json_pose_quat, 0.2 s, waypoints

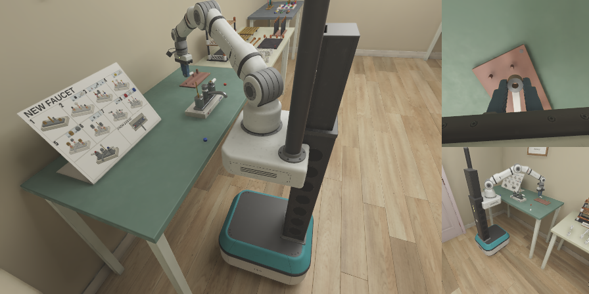R 622 -431 928, 1 -1 -100, 92 -38 1, 23. Base. Camera -87 745 1457, 31 -70 -64, -93 -35 -8
{"arm": {"position": [0.622, -0.431, 0.928], "rotation": [0.005, 0.832, 0.555, 0.001], "gripper": 0.023}, "base": [0.000, 0.000, 0.000]}

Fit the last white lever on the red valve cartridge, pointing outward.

{"arm": {"position": [0.597, -0.397, 0.964], "rotation": [0.005, 0.905, 0.426, 0.001], "gripper": 0.014}}
